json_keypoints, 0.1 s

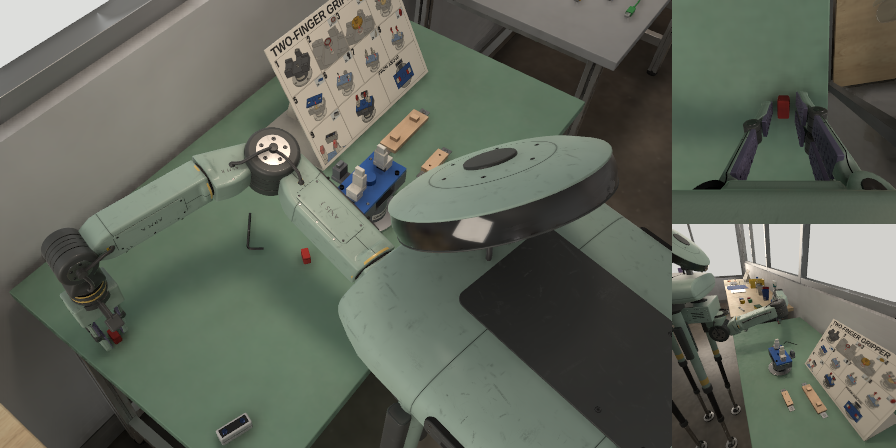R 622 375 32, 0 0 -100, -3 100 0, 29. Base. Camera -106 454 1173, 45 -39 -80, -65 -76 0
{"arm": {"points": [621.9, 375.3, 151.6, 622.8, 350.6, 31.6, 621.1, 399.7, 31.6]}, "base": [0.0, 0.0, 0.000]}

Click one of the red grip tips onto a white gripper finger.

{"arm": {"points": [621.8, 375.2, 148.6, 622.8, 350.6, 28.6, 621.1, 399.8, 28.6]}, "base": [0.0, -0.2, 0.000]}
